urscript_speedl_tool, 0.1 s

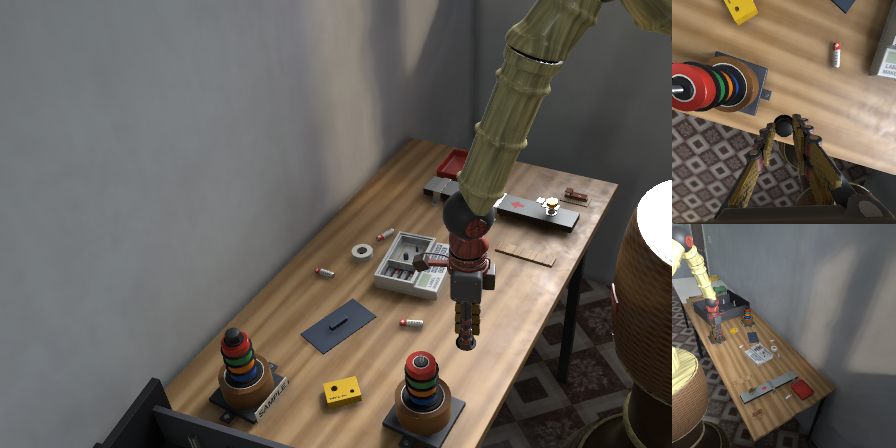R 135 962 879, -1 100 0, 22 0 98, 28. Base. Camera 1082, -7 61 79, 99 11 0

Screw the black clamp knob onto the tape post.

speedl(in_tool([0.048, -0.076, -0.206, -0.02, -0.03, -0.18]), a=5)
rq_move(217)
set_base([0.000, 0.000, 0.00])
